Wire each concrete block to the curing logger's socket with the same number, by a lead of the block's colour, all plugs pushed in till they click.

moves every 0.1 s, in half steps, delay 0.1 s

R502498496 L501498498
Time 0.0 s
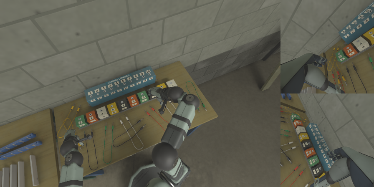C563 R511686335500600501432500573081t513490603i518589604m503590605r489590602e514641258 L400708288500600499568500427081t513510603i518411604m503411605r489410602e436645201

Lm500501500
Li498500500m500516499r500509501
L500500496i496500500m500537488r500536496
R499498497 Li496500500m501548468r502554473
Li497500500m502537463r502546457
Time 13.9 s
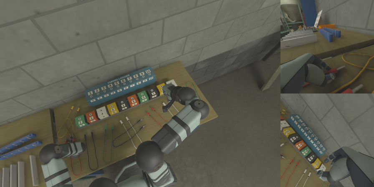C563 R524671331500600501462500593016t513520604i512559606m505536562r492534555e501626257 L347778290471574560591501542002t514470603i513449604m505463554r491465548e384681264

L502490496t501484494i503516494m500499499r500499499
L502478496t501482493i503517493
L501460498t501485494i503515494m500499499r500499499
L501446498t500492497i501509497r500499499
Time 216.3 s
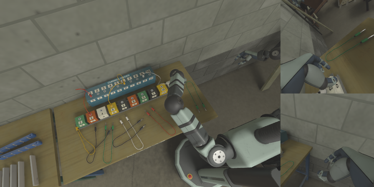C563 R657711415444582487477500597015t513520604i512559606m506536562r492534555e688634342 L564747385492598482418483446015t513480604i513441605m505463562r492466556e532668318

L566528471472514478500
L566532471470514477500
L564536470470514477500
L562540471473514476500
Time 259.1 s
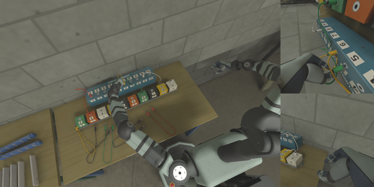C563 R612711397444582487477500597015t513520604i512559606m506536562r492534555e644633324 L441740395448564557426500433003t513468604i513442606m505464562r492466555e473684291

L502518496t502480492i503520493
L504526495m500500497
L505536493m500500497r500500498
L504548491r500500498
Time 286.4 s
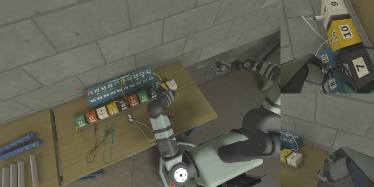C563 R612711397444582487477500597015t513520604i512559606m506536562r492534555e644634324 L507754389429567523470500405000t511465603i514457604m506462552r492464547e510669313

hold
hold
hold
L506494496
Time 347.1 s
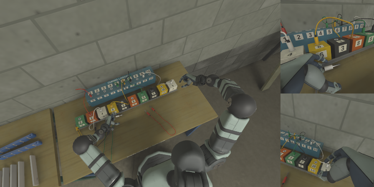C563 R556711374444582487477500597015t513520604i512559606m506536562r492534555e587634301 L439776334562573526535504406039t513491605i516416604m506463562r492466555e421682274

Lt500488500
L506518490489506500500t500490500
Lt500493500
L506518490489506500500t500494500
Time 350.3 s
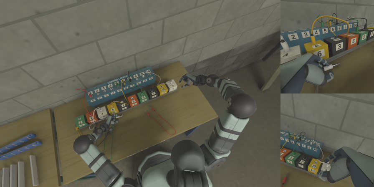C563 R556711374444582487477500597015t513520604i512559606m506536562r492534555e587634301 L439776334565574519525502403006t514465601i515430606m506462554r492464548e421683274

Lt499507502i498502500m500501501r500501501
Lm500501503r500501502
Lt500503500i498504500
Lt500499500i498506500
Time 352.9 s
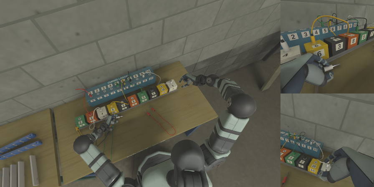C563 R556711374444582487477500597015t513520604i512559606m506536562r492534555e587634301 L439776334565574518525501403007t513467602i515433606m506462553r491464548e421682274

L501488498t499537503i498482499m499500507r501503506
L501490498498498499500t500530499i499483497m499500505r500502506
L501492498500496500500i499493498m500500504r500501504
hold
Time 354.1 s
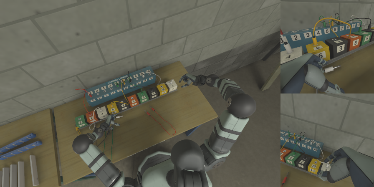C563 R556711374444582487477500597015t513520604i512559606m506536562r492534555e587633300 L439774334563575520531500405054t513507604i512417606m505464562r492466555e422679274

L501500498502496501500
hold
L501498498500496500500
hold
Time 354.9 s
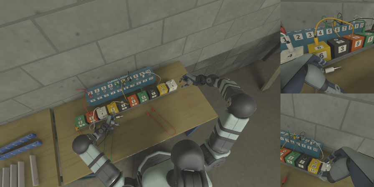C563 R556711374444582487477500597015t513520604i512559606m506536562r492534555e587633300 L439774334563574524535500406054t513507604i512417606m505464562r492466555e422678274

L502504494
L503508493
L502512494
L502516494
L502518496
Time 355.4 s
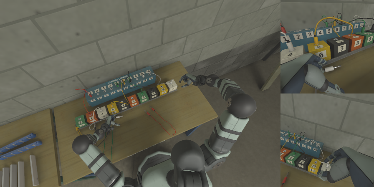C563 R556711373444582487477500597015t513520604i512559606m506536562r492534555e587633301 L439775334563574525535501406055t513507604i514416605m505464562r492466555e422680274

L502520496
L503520499
L503520497t500497501i497501500
Lt500493500i497505500
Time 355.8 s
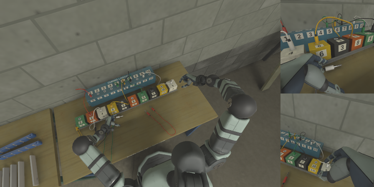C563 R556711373444582487477500597015t513520604i512559606m506536562r492534555e587634301 L439776333562573527536504407055t513506604i516414605m505464562r492466555e421681274

L505518493t500490500i496509500
L505516493491504501500t500489500i496512500
L505516493491506501500t500490500
L505518493t500490500i496514501
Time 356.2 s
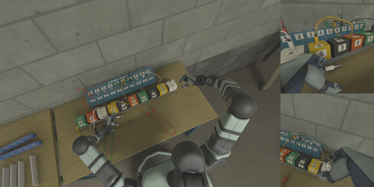C563 R556711373444582487477500597015t513520604i512559606m506536562r492534555e587634301 L439776333562574526535504406045t513496605i517414604m505464562r492466555e421681274

L506518492490506498500t500489500i496517501
L506518490490506498500t500488500i496519502
L506518490490506498500t500490500
L506518490492506499500t500493500
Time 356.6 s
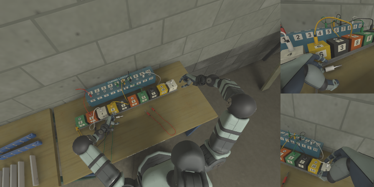C563 R556711374444582487477500597015t513520604i512559606m506536562r492534555e587634301 L439776334563574525533504406030t513482605i516415604m505464562r492466555e421682274

L508518490492508499500t500494500i496518501
Lt500501500
L509520489489506500500t500499500
L509520489489508500500t500498499i497518501
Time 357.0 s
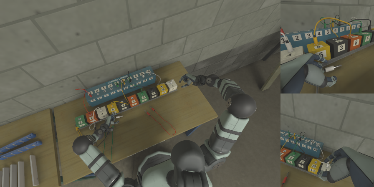C563 R556711374444582487477500597015t513520604i512559606m506536562r492534555e587634301 L439776334563574524530505405026t513478605i516415604m505464562r492466555e421682274

Lt500498500i497519502
L509520489490508498500t500498500
hold
L508520490490508498500
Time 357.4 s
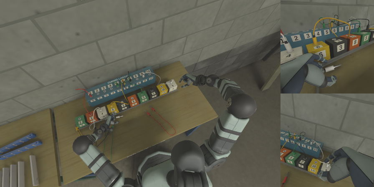C563 R556711373444582487477500597015t513520604i512559606m506536562r492534555e587634301 L439776334564574522527505404025t513477605i515414604m505464562r492466555e421682274

Li498519502
L511520489490508498500
hold
L509514495492506499500i498514501
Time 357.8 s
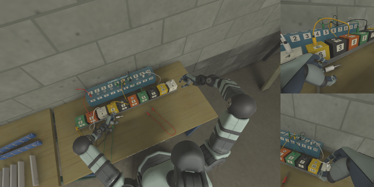C563 R556711374444582487477500597015t513520604i512559606m506536562r492534555e587634301 L440778332565574517524502403017t513476605i514430606m505464562r492466555e421684274

L501500498496506500500t500497499i499500500
Lt500491498i500504500m500500498r500500498
Lt500487496i501510498m500500497
L501498498t500487496i501513498r500500497
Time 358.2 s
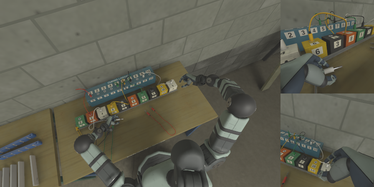C563 R556711374444582487477500597015t513520604i512559606m506536562r492534555e587633300 L440778332565574514521500402010t513471604i513433606m505463562r491466555e421684275

Lt501487496i501512497m500500497
Lt499511503i499498501m500500503r500500502
Lt500506502i500503500m500500502
Lt500500499i500508499m500500501r500499500
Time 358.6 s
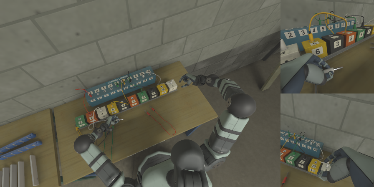C563 R556711374444582487477500597015t513520604i512559606m506536562r492534555e587633300 L440778332565574514521500402002t513467603i513441605m505464560r492466554e421684275

Lt501489496i501514496m500500497r500500498
Lt501491497i501512497
Lt501490497m500500497r500500498
Lm500500497r500500498
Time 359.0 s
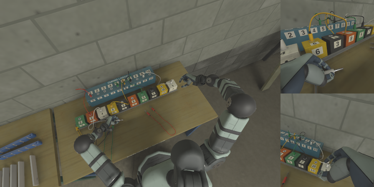C563 R556711374444582487477500597015t513520604i512559606m506536562r492534555e587633300 L440778332565574514521500402000t513468603i513446604m505464559r492466553e421684275

Lr500500498
Lt500495499i501505499m500500499r500500499
L501498498t500501500i500501500m500500502r500500501
Li500499500m500500502
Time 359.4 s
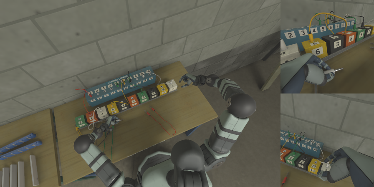C563 R556711374444582487477500597015t513520604i512559606m506536562r492534555e587633300 L440778332565574514521500402001t513468603i513446605m506464557r492466551e421684275

L501500498t500501500
Lt500501500i500499500
Li500499500
L498500499500506500500t500503500i500498500
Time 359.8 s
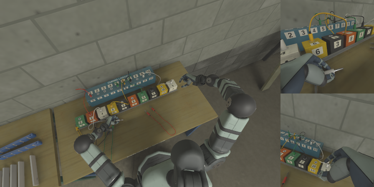C563 R556711374444582487477500597015t513520604i512559606m506536562r492534555e587633301 L440778332565574514521500402003t513469603i513444605m506464558r492466552e421684275

L494500504500518500500
L489500506500522500500t500502500
L489498506t500506500i500499500m500500502r500500502
L493500501t500507501m500500503
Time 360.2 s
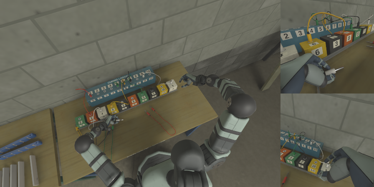C563 R556711374444582487477500597015t513520604i512559606m506536562r492534555e587633300 L438778333567574507510500401006t513472603i513442605m506464558r492466552e421687275

L496500498r500500502
L499502497t500505501i500500501r500500502
Lt499504501m500500501
hold
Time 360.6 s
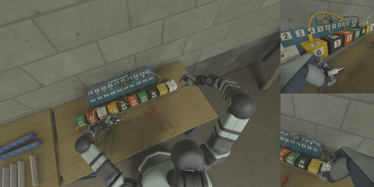C563 R556711374444582487477500597015t513520604i512559606m506536562r492534555e587633300 L437778334567574507510500401013t514478604i513442605m506464561r491466555e421688275

Lt498503501
Lt498503500
Lt499498500i500503500m500500501
Lt499496500i500505500
L502504496
Lt499495500i500506500
Lt499495500i500506500
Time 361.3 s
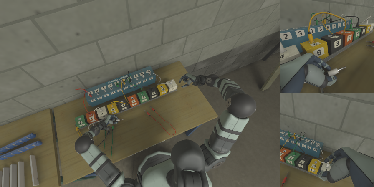C563 R556711374444582487477500597015t513520604i512559606m506536562r492534555e587633301 L438778334567574507510500401009t514476605i513446606m506464562r491466555e421688275

Li500506500
L502504496t499495500i501507500
Lt499499500i501507500
Lt499494498i501508497
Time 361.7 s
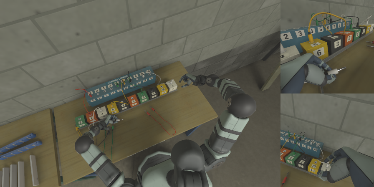C563 R556711374444582487477500597015t513520604i512559606m506536562r492534555e587634301 L437778334567574507510500401003t514473605i514450607m506464562r491466555e421688275

Lt500489496i502513494m500500498r500500498
Lt500484494i502517492m500500497
Li502515493r500500498
Li503515494m500500497r500500498
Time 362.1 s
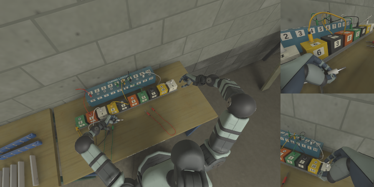C563 R556711374444582487477500597015t513520604i512559606m506536562r492534555e587634301 L438778334567574507510500401002t514472604i513451605m506464560r491466554e421688275

Lm500500497r500500498
L502496496
L502484496m500500497r500500498
L501468498t501487496i501514495r500500498
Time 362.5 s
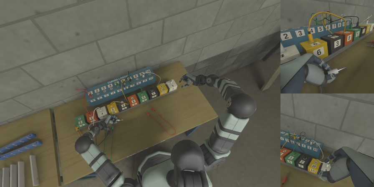C563 R556711374444582487477500597015t513520604i512559606m506536562r492534555e587634301 L438778333567574507510500401002t513472604i515451606m506464557r492466552e421686275

L501454498t502492498i500509497m500500497r500500498
L503440497503502503500t502493498i500508498r500499498
L503426497505506509500m500499499
L502412501508508516500e530420495
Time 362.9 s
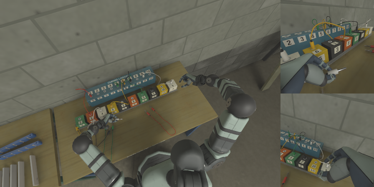C563 R556711374444582487477500597015t513520604i512559606m506536562r492534555e587633300 L438765333565576507509502400003t513472605i514450606m506463554r491465549e422675273

L502400501511512522500
L503392503512514524500
L504392506513514527500
L501392509513514527500
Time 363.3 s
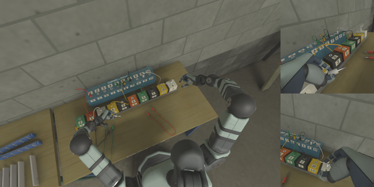C563 R556711374444582487477500597015t513520604i512559606m506536562r492534555e587633300 L437747335553584508500510400003t514472604i514450606m506463554r491465549e432656269

L500392511513516527500
L499392517513516527500
L499394519514514525500
L498394521514514525500
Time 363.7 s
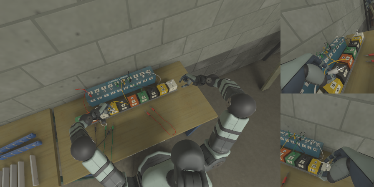C563 R556711374444582487477500597015t513520604i512559606m506536562r492534555e587634300 L437725338537592511486518403003t514472605i514450606m506463554r491465549e441642264

L498394521513514527500
L498396521513514527500
L498396521513514527500
L497396523514514525500
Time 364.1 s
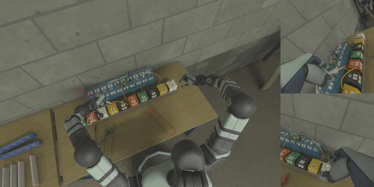C563 R556711374444582487477500597015t513520604i512559606m506536562r492534555e587634301 L436703343520596517473523407003t514472605i514451606m506463554r491465549e449636259

L497394523514514525500
L495400524514514525500
L493400527513514527500
L491406537513514527500
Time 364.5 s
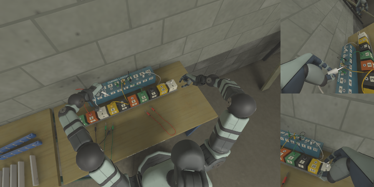C563 R556711374444582487477500597015t513520604i512559606m506536562r492534555e587634301 L434678350502596526457525413003t514472605i514450606m506463554r491465549e451634257

L490416552514514525500t501491498i501509497
L486452566514514525500t501490497i501510496r500500499
L482500575515514526500t501488497i501512496m500500499r500499499
L485544574515514526500t501487495i502513495
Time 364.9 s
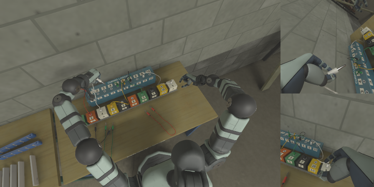C563 R556711374444582487477500597015t513520604i512559606m506536562r492534555e587634301 L432668362489593534445523420003t514472605i513451606m506463554r491465548e445643267

L491574563515514526500t501485495i502514495r500499499
L497588549515514528500t501484495i503516494
L500594537513514527500t501485495
L502598533514512525500t501489497i502512496
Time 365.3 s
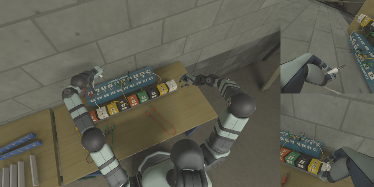C563 R556711374444582487477500597015t513520604i512559606m506536562r492534555e587633300 L429683376476586545432519429002t514472605i513451606m506463553r491464547e448650276

L500602532514512525500t500493498i501508498
L500604532513514527500
L499602530513514527500i501508497m500500501r500501501
L500604526514514525500
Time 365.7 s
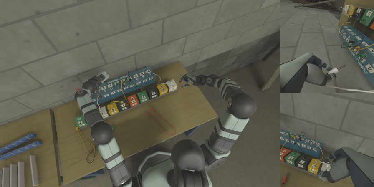C563 R556711374444582487477500597015t513520604i512559606m506536562r492534555e587633300 L429705383466576556423511437003t514472605i513450606m506463553r491464547e453658284

L499602519515514526500
L498600514512512522500
L498590510507508516500
L500576504503504508500
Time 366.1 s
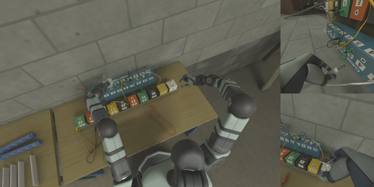C563 R556711374444582487477500597015t513520604i512559606m506536562r492534555e587633300 L429726388459564565416503445003t514472605i513450606m506463554r491464548e454669290

L500556500503502503500
L499534497
L500514496
hold
